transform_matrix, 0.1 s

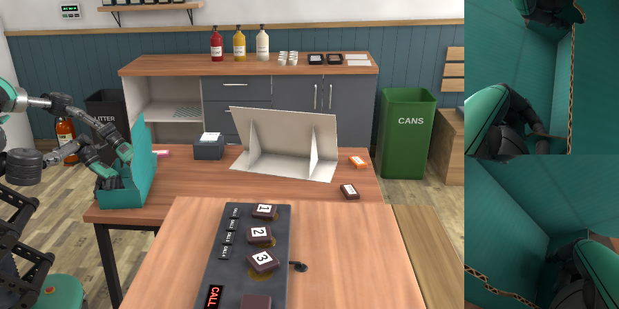R 481 -54 31, -8 -31 -95, 97 -26 0, 67, tips 16 -8 123, 15 106 124, 6 44 75, -10 40 67, -19 40 60. L 576 106 34, 47 2 -88, -41 89 -20, 0, tips 17 -35 107, 20 -48 108, 6 -45 61, -10 -43 56, -22 -42 51. Base. Camera 831 -1430 814, 7 90 -43, 99 -10 -5
right matrix: 0.241 0.967 -0.084 0.481 0.915 -0.256 -0.312 -0.054 -0.323 -0.002 -0.946 0.031; gripper: 0.067; thumb: 0.016 -0.008 0.123; index: 0.015 0.106 0.124; middle: 0.006 0.044 0.075; ring: -0.010 0.040 0.067; little: -0.019 0.040 0.060
left matrix: -0.783 -0.405 0.473 0.576 -0.451 0.892 0.018 0.106 -0.429 -0.199 -0.881 0.034; gripper: 0.000; thumb: 0.017 -0.035 0.107; index: 0.020 -0.048 0.108; middle: 0.006 -0.045 0.061; ring: -0.010 -0.043 0.056; little: -0.022 -0.042 0.051
base: 0.000 0.000 0.000

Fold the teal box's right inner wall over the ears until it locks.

right matrix: 0.255 0.961 -0.102 0.481 0.912 -0.274 -0.304 -0.061 -0.320 -0.016 -0.947 0.018; gripper: 0.068; thumb: 0.019 -0.008 0.123; index: 0.015 0.105 0.124; ring: -0.010 0.041 0.067; little: -0.018 0.041 0.061
left matrix: -0.785 -0.405 0.469 0.576 -0.450 0.893 0.017 0.104 -0.426 -0.197 -0.883 0.031; thumb: 0.019 -0.049 0.093; index: 0.024 -0.032 0.096; middle: 0.006 -0.045 0.062; ring: -0.010 -0.044 0.055; little: -0.021 -0.041 0.051
